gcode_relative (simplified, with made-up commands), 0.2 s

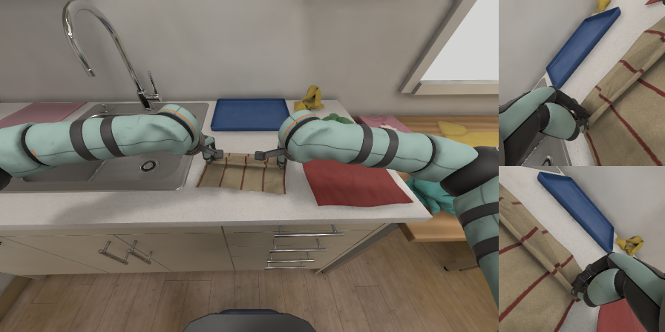R 524 -93 938, 0 0 -100, 100 -8 0, 0, tips 13 39 103, 18 46 105, 3 43 104. L 538 116 939, 0 0 -100, -100 9 0, 0, tips 11 -43 100, 18 -48 106, 1 -46 105. Base. Head 0 35. Camera 191 0 1294, 68 0 -73, 0 -100 0

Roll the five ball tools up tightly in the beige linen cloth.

T1 G91 G1 X0.0 Y-0.2 Z-1.5
T2 G91 G1 X-0.3 Y0.3 Z-1.4
